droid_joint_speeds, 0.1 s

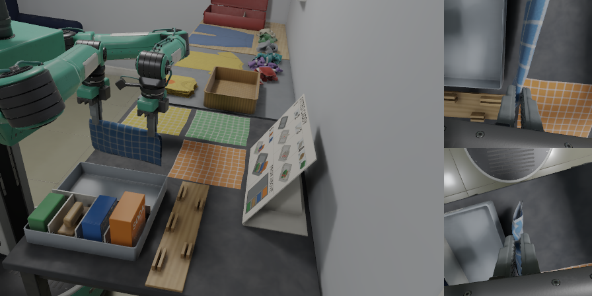R joints 110 16 -89 126 -72 84 -74, 338 16 981, 0 0 -100, -5 100 0, 8. L joints 98 22 -84 102 99 -97 83, 523 20 981, -1 0 -100, -4 100 0, 8. Torso joints 533. Base. Camera 911 -823 1523, -16 83 -53, 96 26 11

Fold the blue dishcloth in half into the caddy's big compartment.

[-0.05, 0.44, 0.02, 0.22, -0.01, 0.07, -0.35, 0.93, 0.01, -0.36, 0.00, -0.35, -0.01, -0.02, 0.07, 0.93, -0.001, 0.000, 0.000, 0.00]
